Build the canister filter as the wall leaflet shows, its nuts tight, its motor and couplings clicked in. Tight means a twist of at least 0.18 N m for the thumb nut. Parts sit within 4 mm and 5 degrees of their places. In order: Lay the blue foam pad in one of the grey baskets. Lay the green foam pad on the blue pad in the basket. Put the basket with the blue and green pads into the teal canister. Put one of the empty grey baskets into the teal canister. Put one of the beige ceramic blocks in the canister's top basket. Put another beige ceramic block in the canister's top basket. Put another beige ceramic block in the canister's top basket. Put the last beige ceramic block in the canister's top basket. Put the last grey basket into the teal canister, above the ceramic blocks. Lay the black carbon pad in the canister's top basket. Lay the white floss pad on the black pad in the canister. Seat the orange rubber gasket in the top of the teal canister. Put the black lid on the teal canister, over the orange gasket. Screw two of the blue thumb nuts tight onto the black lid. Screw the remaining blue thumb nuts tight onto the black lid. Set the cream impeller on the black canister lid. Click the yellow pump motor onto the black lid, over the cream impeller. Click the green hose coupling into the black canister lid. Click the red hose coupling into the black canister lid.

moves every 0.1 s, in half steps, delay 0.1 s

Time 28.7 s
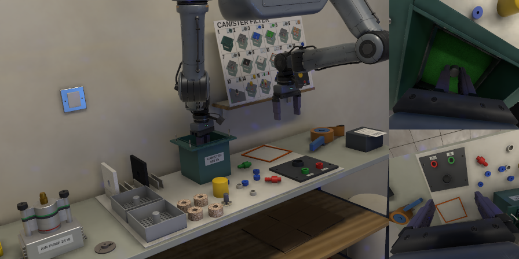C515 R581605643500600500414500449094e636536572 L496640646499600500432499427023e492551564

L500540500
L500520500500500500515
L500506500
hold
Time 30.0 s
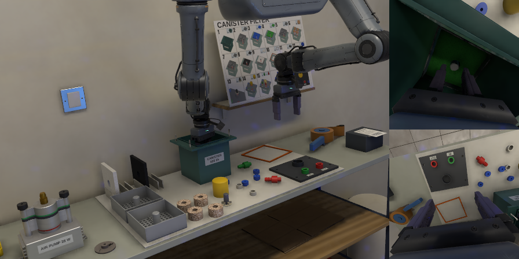C515 R581605643500600500414500449094e636536572 L496636646499600500431500427038e493552561

L499396498
L496402495499500498512
L481432482
L463466465
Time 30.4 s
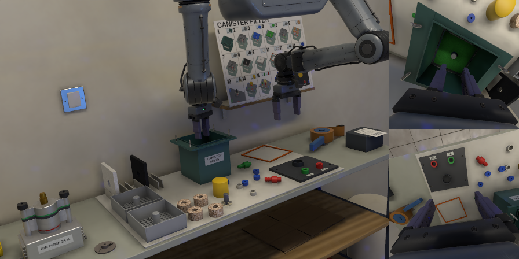C515 R581605643500600500414500449094e636536572 L494616645500600500432500427038e498553555

L442490444
L429500431500498500500
L422506424
L423510423
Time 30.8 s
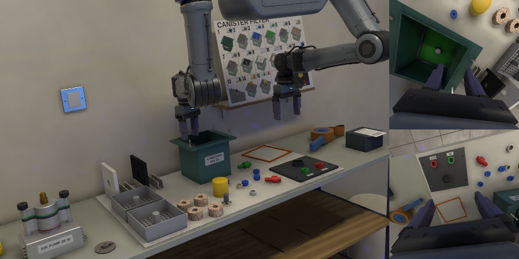C515 R581605643500600500414500449094e636536572 L481615633500600500432500427050e500553547

L424514424500498500500
L426520423
L429528423
L430534422
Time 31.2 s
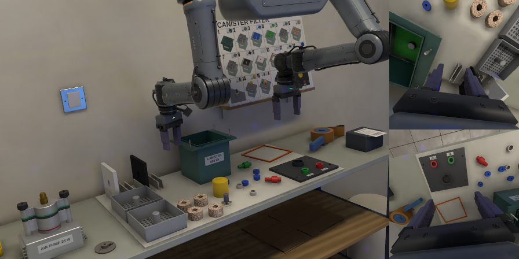C515 R581605643500600500414500449094e636536572 L465619615500600501433501426050e505552537

L433538423498498501500e493498478
L434542424
L434546424
L437548425
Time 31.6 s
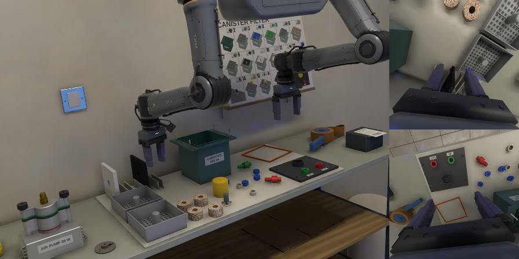C515 R581605643500600500414500449094e636536572 L448629596500600500433500425050e503551532

L438548426
L441548429
L455548444500498500500
L470540465
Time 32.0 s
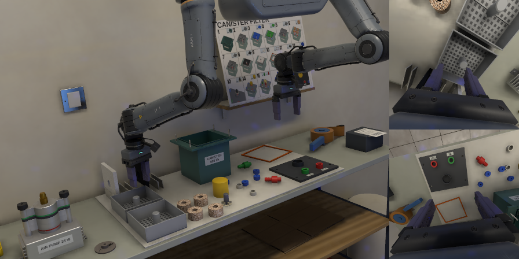C515 R581605643500600500414500449094e636536572 L436639582500600500434500425050e498551529

L486524485
hold
hold
hold
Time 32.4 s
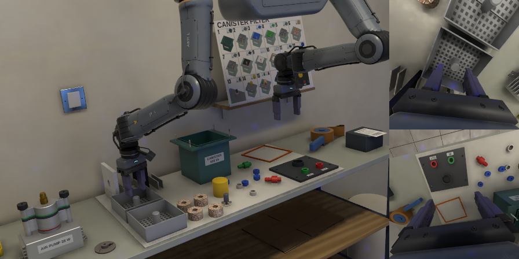C515 R581605643500600500414500449094e636536572 L434643579500600500434500425050e494550528

hold
hold
L500506497500502500500
L499516498500504500500
L499530498500504500500
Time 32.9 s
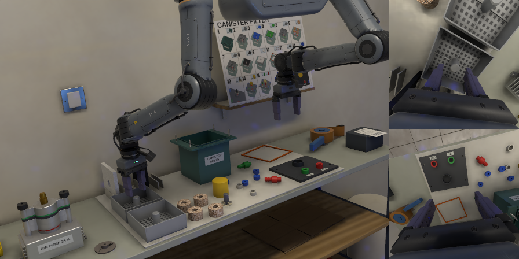C515 R581605643500600500414500449094e636536572 L434644579500600500433500426050e494550528

L496540498500504500500
L499536498
L499522498
L500510500
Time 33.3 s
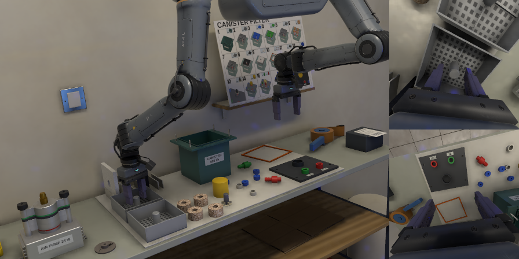C515 R581605643500600500414500449094e636536572 L433652579500600500431500427050e490550529

L500504500
L500500500
L500500500500500500464
hold
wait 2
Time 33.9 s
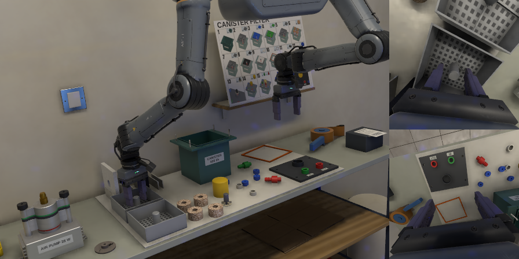C515 R581605643500600500414500449094e636536572 L433653578500600500431500427050e489550529

hold
hold
hold
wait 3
L501466502
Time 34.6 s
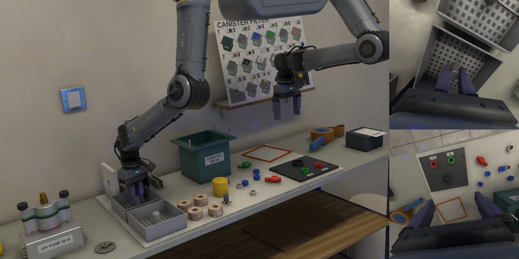C515 R581605643500600500414500449094e636536572 L433653578500600500431500427023e489550529

L505432504
L516412508501502502500
L529406515500502503500
L547410525498502504500
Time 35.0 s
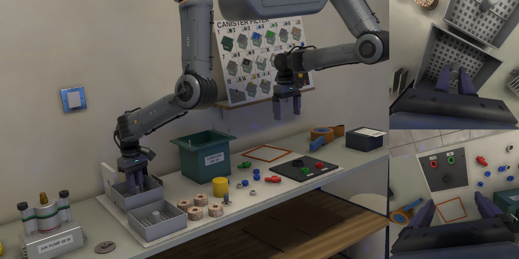C515 R581605643500600500414500449094e636536572 L435640580499600501431500428023e496550527

L560418535498502504500
L568426543500502503500
L570432549501500502500
L568436556502496499500
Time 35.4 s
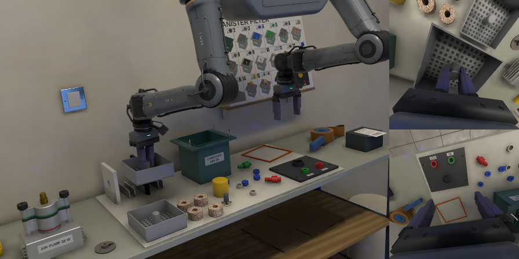C515 R581605643500600500414500449094e636536572 L449619588496600500430497429023e513549528

L566438563502496496500
L565444571502496496500
L561452577503496498500
L559460581503498498500
